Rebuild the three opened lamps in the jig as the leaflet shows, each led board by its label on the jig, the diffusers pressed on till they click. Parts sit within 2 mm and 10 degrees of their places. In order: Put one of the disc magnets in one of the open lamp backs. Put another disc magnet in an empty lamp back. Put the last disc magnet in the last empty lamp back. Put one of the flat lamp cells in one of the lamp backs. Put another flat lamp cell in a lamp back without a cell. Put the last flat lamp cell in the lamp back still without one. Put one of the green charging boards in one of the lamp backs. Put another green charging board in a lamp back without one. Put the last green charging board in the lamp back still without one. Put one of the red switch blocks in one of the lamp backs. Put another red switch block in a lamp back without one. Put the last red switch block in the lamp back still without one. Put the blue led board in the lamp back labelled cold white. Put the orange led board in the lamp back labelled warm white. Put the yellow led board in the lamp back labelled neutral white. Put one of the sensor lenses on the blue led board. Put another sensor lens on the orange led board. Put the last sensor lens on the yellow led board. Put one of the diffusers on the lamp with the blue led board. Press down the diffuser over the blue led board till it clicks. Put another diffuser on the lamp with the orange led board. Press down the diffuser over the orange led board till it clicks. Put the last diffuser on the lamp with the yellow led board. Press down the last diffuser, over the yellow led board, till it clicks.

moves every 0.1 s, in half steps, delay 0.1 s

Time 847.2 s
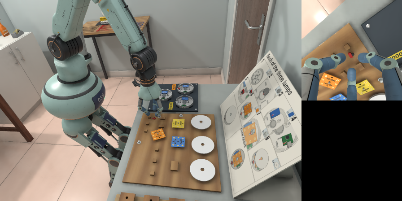C538 R482640413501600500597499524028t500478647i519511647m481511647e443507444

hold
R500506496500490500500t500505500i496497500m504497500
R499512491500480500500t500508497i490494496m510494496
Rt500504500i496498500m504498500
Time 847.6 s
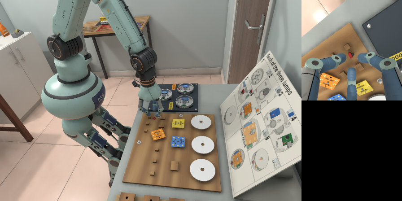C538 R482641412501600500596499529023t500481647i517510647m483510647e443507443

R501502498500496500500t500510495i487493493m513493493
Rt500498501i502501501m498501501
Rt500497501i503502502m497502502
Rt500495503
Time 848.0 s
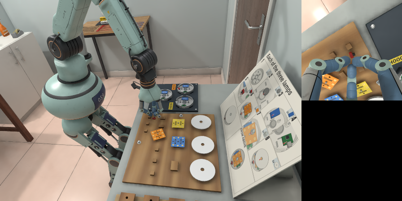C538 R483642412501600500594499533008t500486645i510506644m490506644e444508442

hold
hold
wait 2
R497506501
R497510503499502502500
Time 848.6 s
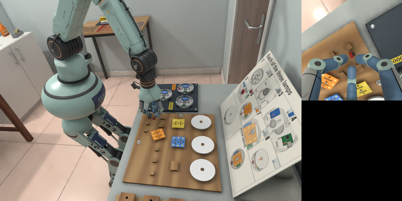C538 R483642412501600500594499533017t500483647i514509647m486508647e444508442

R497510501499504502500
R500510500
R500512500
R500510500
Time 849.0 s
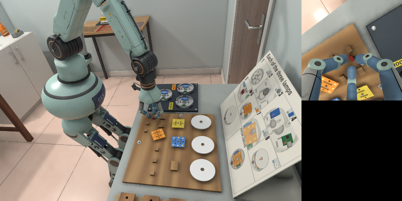C538 R482644412500600500595500531017t500483647i514509647m486508647e445509442

R500510500
R500508500
R500506500
R500506500
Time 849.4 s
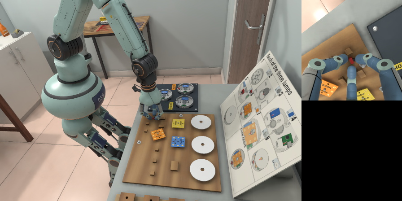C538 R482646412500600500595500531017t500483647i514509647m486508647e446510441

R500506500
R500506500
R500506500
R500500500
Rm499500500
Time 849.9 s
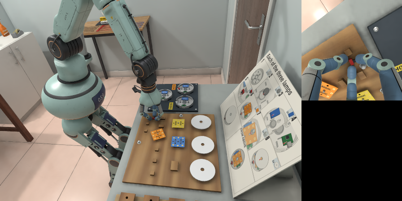C538 R482647412500600500595500531017t500483647i514509647m486508647e447511441

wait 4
Rt500505500i496497500m504498500
hold
Rt500506500i496497500m504498500
R500502500t500502500
Rt500504498i495497497m504498498
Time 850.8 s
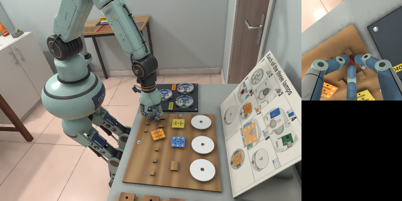C538 R482647412500600500595500531012t500487648i512507647m488507647e447511441

R500502500t500506496i492495495m507496495
Rm507496496
Ri494496497m505496497
Ri495497498m504497498
Rt500502499i495497497m505497497
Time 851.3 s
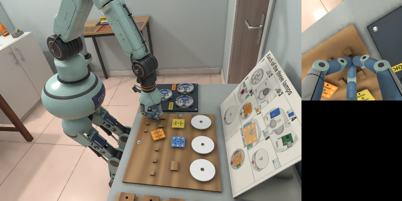C538 R482647412500600499595500531003t500492644i509505645m491505645e447511441

hold
R498502499t500504498i492496495m508496496
R498498499t500505498i491495495m509495495
R500492496
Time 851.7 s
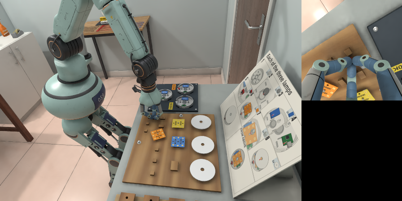C538 R482647412500600500595500531003t500492644i509505645m491505645e447511441

R503478482t500503499i493496497m507497497
R503476471i494497497m506498497
R501500470
R500520477
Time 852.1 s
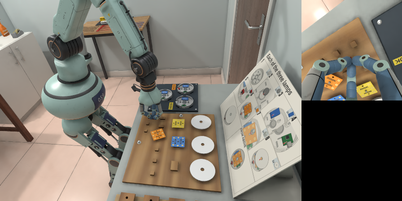C538 R482643408500600500595500531003t500491645i508504645m491504645e445509440

R501516487
hold
hold
hold
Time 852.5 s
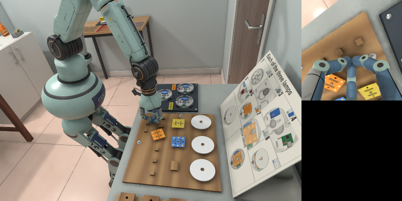C538 R482646405500600500595500531003t500491645i508504645m491504645e446512438

hold
R500502500
R500506500
R500508500
R502506501
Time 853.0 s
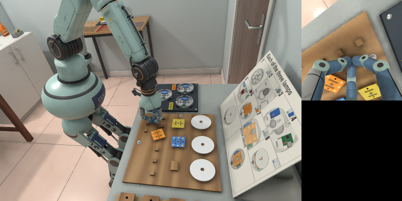C538 R482647406500600500595500531003t500491645i508505645m491505645e446512438

R500500500t500504498i493496496m507497496
hold
hold
hold
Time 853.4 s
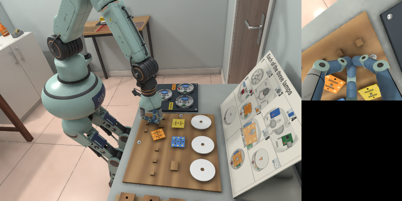C538 R482647406500600500595500531003t500491645i508505645m491505645e446512438

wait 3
Rt500501499i496498497m504498497
Rt500496501i501501500m499501500
Rt500493501i505503501m495503501
Rt500492502i506504502m494504502
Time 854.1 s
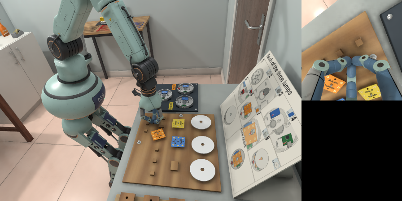C538 R482647406500600500595500531003t500491645i508504645m491504645e446512438

Rt500493502
R502498501t500498501m498502501
R500490500
R500482500t500499500
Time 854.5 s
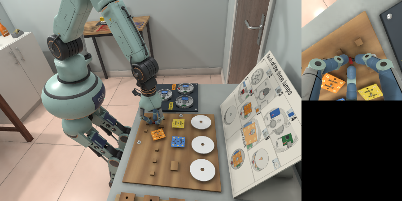C538 R482646406500600500595500531016t500484646i514508647m486508646e446512438

R500476500
R500476500
hold
R500496500t500501500
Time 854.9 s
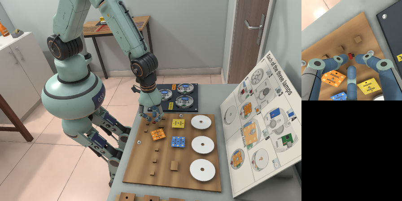C538 R482642406500600499595500531017t500483646i514508647m486508647e444509439

hold
hold
R500500500500532500500t500501500i499500500m501499500
R500500500500562500500t500507497i490494495m510494495
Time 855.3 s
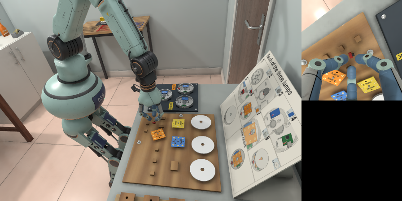C538 R482641406500600500596500528017t500484646i514508647m486508647e444509439

R501502498500574500500t500503500i497498500m503498500
R501502498500574500500t500510496i487493493m512493493
R502500501500574500500t500498501i502501501m497502501
R502500501500574500500i504502502m497502502
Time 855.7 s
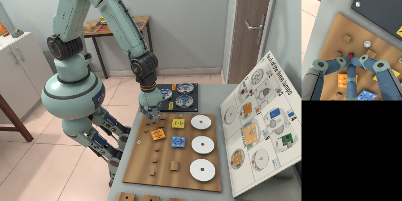C538 R483642405500600500596500473000t500491644i506504644m493504643e444509439

R500500500500574500500t500496502i505503503
R500500500500572500500
R502500501500572500500
R502500501500574500500
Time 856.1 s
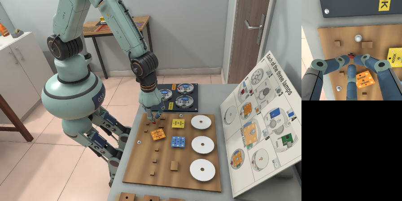C538 R483641406500600500568500426010t500487646i511506646m489507646e444509439

R501500498500574500500
R501502498500572500500
R500502500500574500500
R500500500499574502500
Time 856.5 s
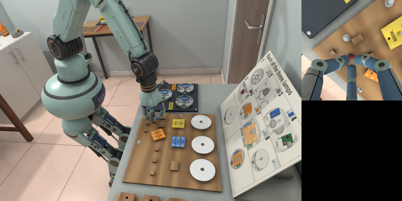C538 R483642405500600501518501402010t500487646i511506646m489507646e444510439

R500500500499572502500
R500502500500568500500
R500502500498542499500
R500500500498514499500
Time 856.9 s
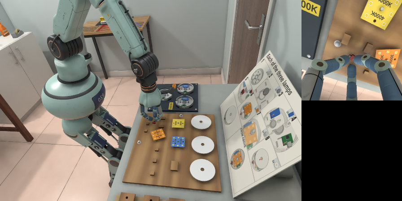C538 R483642405500600501467501406010t500487646i511506646m489507646e444510439

R499498502500502500500
R500500500
R500500500500500500500
R498502499500508500500
R494502500500516500500
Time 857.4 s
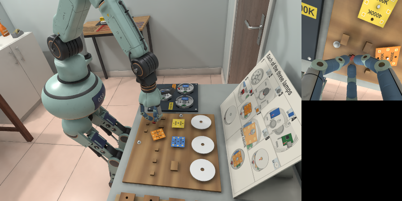C538 R483642405500600500464500407010t500487646i511506646m489507646e444510439

R496506500500512500500
R498510499
R500512500
R500510500
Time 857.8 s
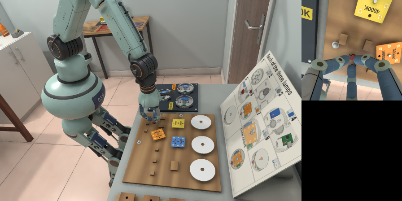C538 R482643405500600500457500410010t500487646i511506646m489507646e445510438

R500510500
R500510500
R500510500
R500508500
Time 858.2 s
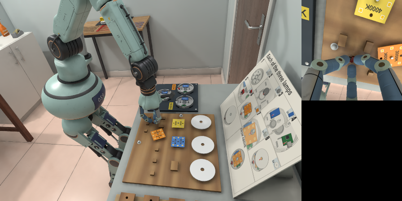C538 R482645405500600500457500410010t500487646i511506646m489507646e446512438

R500506500
R500504500
R500506500
R500506500
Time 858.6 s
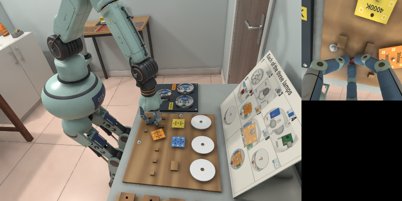C538 R482647405500600500457500410010t500487646i511506646m489507646e446512437

R500500500m499500501
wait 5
Rt500502500
Rt500505500
hold
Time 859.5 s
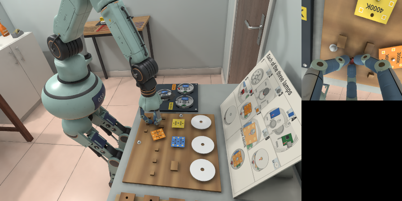C538 R482647405500600500457500410010t500487646i511506646m489506646e446512437

Rt500501499i498499499m503499499
Rt500503497i493496496m507496496
Rm508495496
Rt500504498
Rt500503499i494497497m507497497
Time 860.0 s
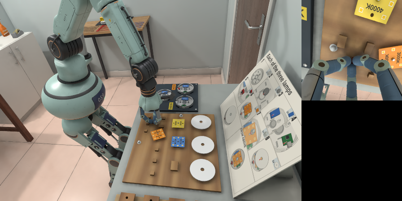C538 R482647405500600500457500410004t500491645i509505645m491505645e446512437

Rt500503499i492497497m508496496
Rt500504498i491496496m509496495
Rt500505498i491495495m509495495
Ri490495495m510495495
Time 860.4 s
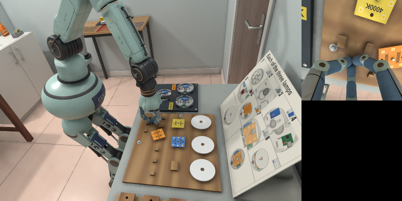C538 R482647405500600500457500410003t500492645i509504645m491504645e446512437

R500500500t500507496i488494493m512494493
R500496500i487493492m513493492
R500490500t500508495i486493491m514493491
R500482500t500509495m515493491
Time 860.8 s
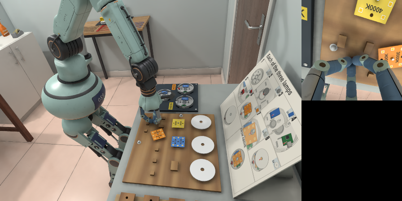C538 R482646405500600500457500410002t500492645i509504645m491504646e446512437

R502468501500492500500
R501452503500478500500
R512452513500458500500
R526460527500438500500
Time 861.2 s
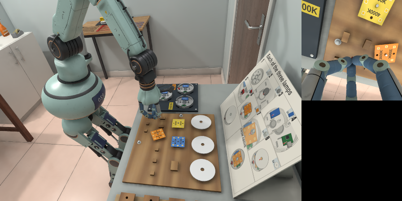C538 R483638406500600500468500405002t500492645i509504645m491504646e443508440

R539476538502428501500
R545488545502424501500
R546496548500426500500
R545496549500426500500
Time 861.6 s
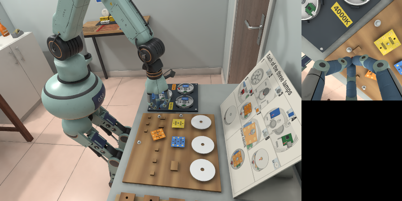C538 R491633415500600500522500402002t500492645i509504645m491504646e443506445

R545498549502426501500
R546500548502428501500
R548500548501426498500
R546502548501426498500
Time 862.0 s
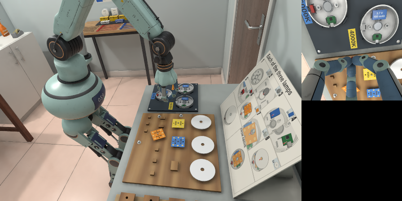C538 R501633425499600500571501430002t500492645i509504645m491504646e448508450

R541512544502432501500
R540526541502436501500
R528538528501456498500
R508544512501484498500
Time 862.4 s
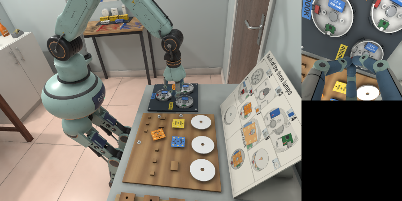C538 R510637435499600500596501473002t500492645i509504645m491504646e453512454

R499532502
R500514500500500500500
hold
R500500500
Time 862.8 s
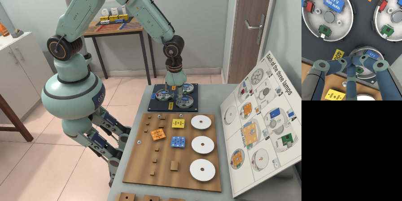C538 R511642435499600500597501476002t500492645i509504645m491504646e457515454

hold
R500502500501500498500
R499506502
R499508502
R499508502
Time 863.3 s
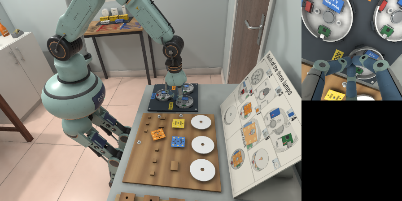C538 R511643435500600500597500476002t500492645i509504645m491504646e457515454

R500506500
R500504500
R500502500
hold
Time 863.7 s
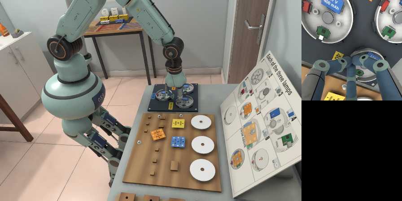C538 R511644436500600500597500476002t500492645i509504645m491504646e457516454

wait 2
R500502500498500499500
R500504500
R500506500
R500506500
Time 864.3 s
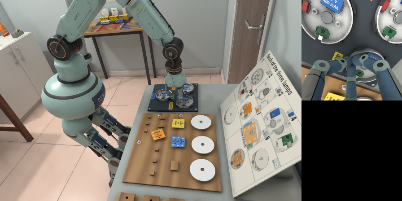C538 R511645436500600500597500476002t500492645i509504645m491504646e458516454

R500506500
R500506500
R500506500
R500500500
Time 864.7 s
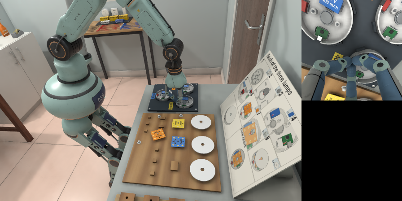C538 R511645436500600499597499476002t500492645i509504645m491504646e458517454

hold
hold
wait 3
Rt500508496i487493492m513493492
Rt500503499i493497496m507497496
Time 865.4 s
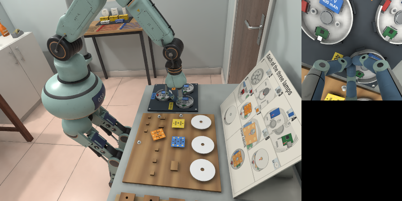C538 R511645436500600499597500476002t500492645i509504645m491504646e458517454

R500498500t500497501i500501500m500501500
R500494500t500495502i503502501m497503501
R500486500t500485502i512508501m488508501
R500474500502500501500i511507501m489507501
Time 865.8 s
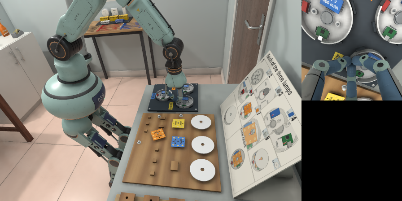C538 R511645436500600499597500476004t500490646i509505645m491505646e458516454

R501464498t500492500i507505500m493504500
R501456498
R500462500
R499482502
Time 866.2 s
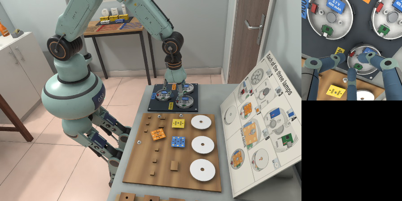C538 R511637435500600500597500476028t500478647i519511646m481511646e454512455

hold
hold
hold
R499478491500504500500t500488500i510506500m489506500
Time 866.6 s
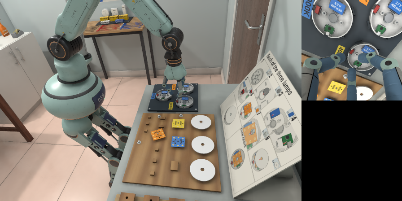C538 R511635436500600500597500476028t500478647i519511646m481511646e453511455

R498458478500508500500
R492464441500522500500t500491500m491505500
R489482406500534500500
R487498388500540500500
